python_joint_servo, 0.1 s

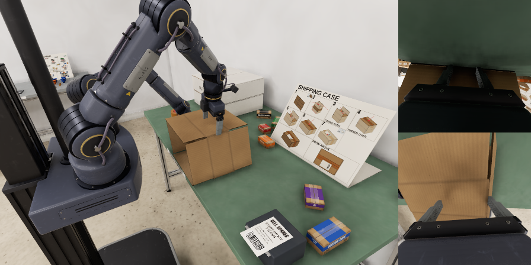R joints -13 46 7 94 -18 45 31, 488 -29 204, 0 21 -98, -1 -98 -21, 110. L joints 38 74 19 77 13 49 49, 490 164 15, -1 -81 -59, 100 -1 0, 55. Torso joints 584. Base. Camera 131 -784 621, 32 82 -48, 91 -41 -9
right.servo_j([-0.223, 0.795, 0.117, 1.632, -0.311, 0.782, 0.545])
right.gripper.move(0.110)
left.servo_j([0.669, 1.293, 0.339, 1.351, 0.234, 0.851, 0.857])
left.gripper.move(0.055)
torso.move(0.584)
base.move(0.000, 0.000, 0.000)

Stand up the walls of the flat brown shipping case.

right.servo_j([-0.226, 0.805, 0.119, 1.631, -0.313, 0.773, 0.553])
left.servo_j([0.688, 1.306, 0.352, 1.347, 0.243, 0.859, 0.840])
